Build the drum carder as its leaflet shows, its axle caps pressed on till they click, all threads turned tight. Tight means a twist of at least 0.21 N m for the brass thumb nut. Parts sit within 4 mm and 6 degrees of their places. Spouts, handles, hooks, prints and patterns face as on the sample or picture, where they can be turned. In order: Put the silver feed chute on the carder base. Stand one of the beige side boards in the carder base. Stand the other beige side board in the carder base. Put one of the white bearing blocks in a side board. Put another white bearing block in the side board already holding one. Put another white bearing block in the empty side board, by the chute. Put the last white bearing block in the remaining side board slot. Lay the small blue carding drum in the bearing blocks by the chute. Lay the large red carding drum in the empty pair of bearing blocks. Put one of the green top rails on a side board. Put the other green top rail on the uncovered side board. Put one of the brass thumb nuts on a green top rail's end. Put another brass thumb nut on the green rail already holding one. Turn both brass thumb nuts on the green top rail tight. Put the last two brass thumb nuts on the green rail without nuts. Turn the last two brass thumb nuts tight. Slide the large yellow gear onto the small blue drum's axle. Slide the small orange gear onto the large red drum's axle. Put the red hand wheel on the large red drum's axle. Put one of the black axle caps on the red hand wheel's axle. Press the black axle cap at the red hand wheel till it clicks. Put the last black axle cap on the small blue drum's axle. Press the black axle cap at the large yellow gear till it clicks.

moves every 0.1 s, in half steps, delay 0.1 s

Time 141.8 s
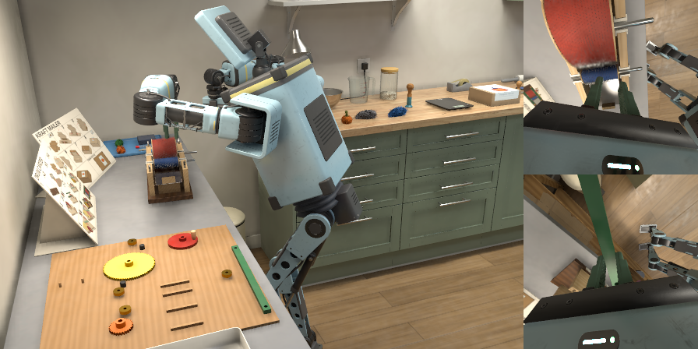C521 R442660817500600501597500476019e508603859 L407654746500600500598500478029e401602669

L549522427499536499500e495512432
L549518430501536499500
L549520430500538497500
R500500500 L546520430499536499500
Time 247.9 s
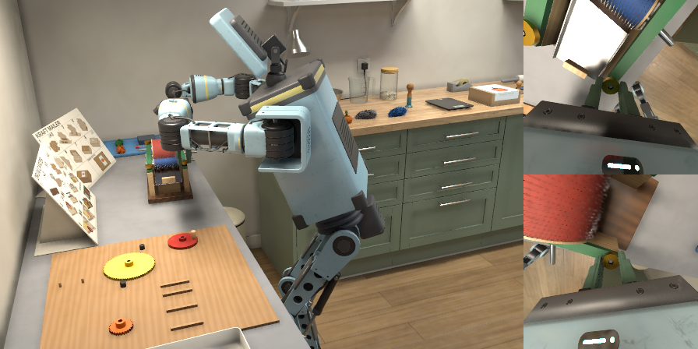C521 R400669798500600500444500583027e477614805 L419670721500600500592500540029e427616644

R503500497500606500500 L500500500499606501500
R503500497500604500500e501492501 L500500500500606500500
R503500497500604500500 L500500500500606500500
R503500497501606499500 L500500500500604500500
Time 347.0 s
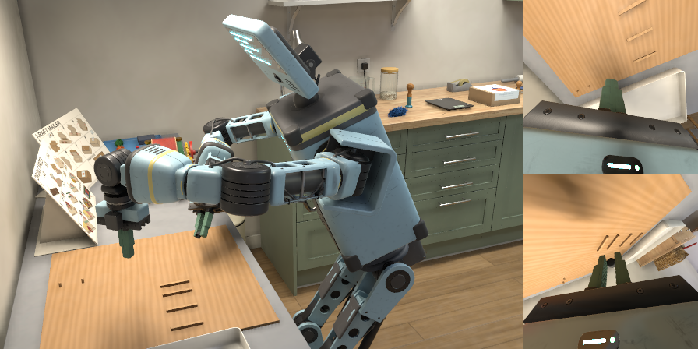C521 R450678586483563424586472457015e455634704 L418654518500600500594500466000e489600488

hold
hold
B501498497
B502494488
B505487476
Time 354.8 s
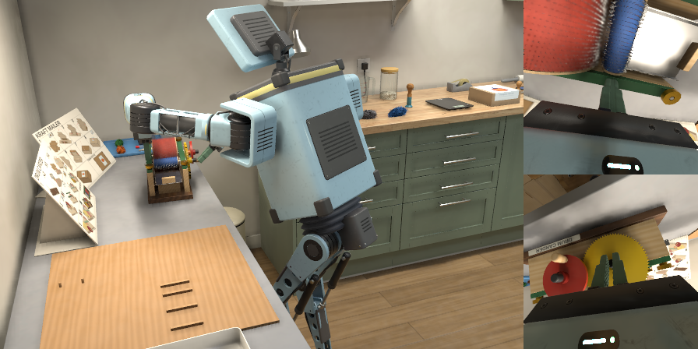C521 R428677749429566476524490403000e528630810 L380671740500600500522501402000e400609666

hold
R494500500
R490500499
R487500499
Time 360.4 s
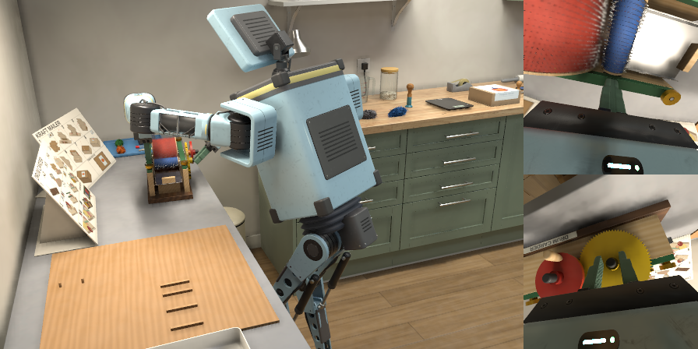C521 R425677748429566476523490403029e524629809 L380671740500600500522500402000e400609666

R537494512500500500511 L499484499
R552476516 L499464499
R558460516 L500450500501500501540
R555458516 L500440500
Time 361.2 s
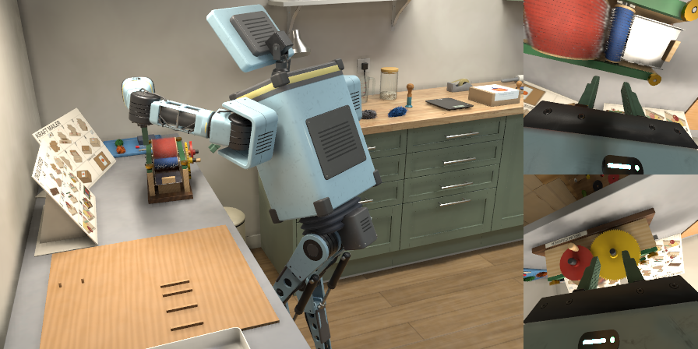C521 R441667753429566476523490403040e539623816 L380651740499600501522501402040e401599665

hold
hold
hold
hold
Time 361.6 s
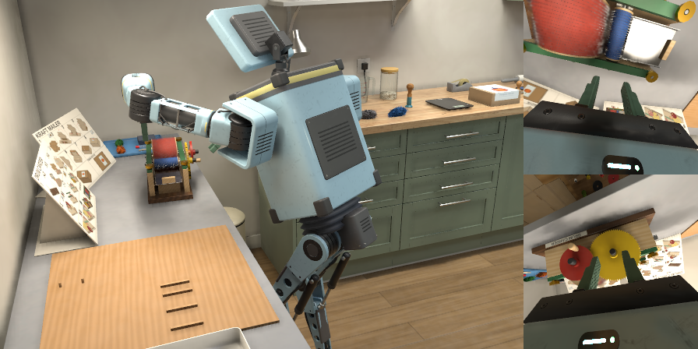C521 R441667753429566476523490403040e539623816 L380650740500600501522501402040e401598665

hold
hold
L500500500
hold
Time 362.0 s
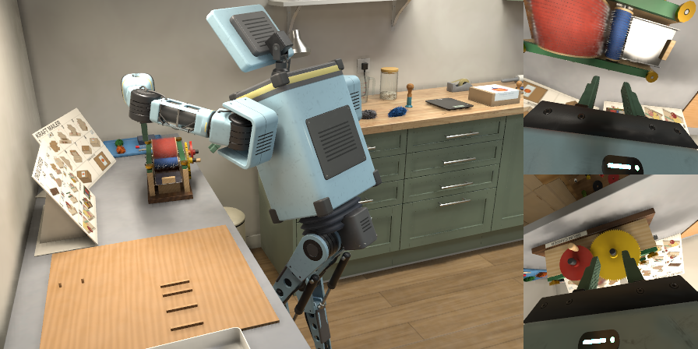C521 R441667753429566476523490403040e539623816 L380650740500600500522501402040e401598665

done
